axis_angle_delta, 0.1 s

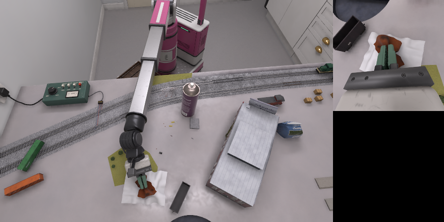R 990 791 56, 45 69 -57, 84 -54 0, 4. Camera 1014 952 832, -38 -34 -86, -64 77 -2

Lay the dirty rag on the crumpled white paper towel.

position: 0.0 0.0 -0.1; rotation: -0.11 -0.01 -0.99 0.5; gripper: 4.4
